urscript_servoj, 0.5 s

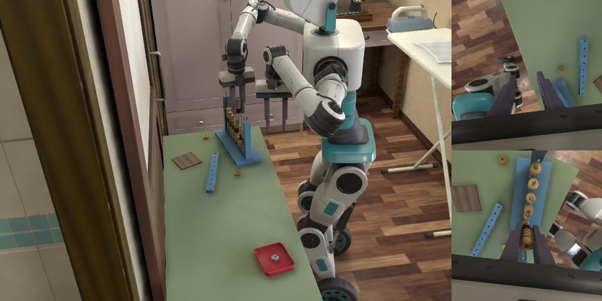R joints 111 -3 -102 86 -68 80 -33, 390 85 189, 0 0 -100, -89 -46 0, 22. L joints 139 87 -106 144 -61 107 -25, 229 312 248, 0 0 -100, 100 7 0, 43. Torso joints 363. Base. Camera 141 1799 1081, 15 -84 -53, -99 -14 -5
servoj([1.9362, -0.0444, -1.7788, 1.4942, -1.1832, 1.3902, -0.5816]) # right
rq_move(212) # right
servoj([2.4304, 1.5256, -1.8503, 2.5111, -1.0637, 1.8749, -0.4391]) # left
rq_move(169) # left
set_torso([0.363])
set_base([0.000, 0.000, 0.0000])

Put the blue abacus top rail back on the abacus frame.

servoj([1.8720, -0.0609, -1.8606, 1.5173, -1.2424, 1.2930, -0.5579]) # right
rq_move(254) # right
servoj([2.4331, 1.5237, -1.8479, 2.5087, -1.0591, 1.8772, -0.4384]) # left
set_torso([0.362])
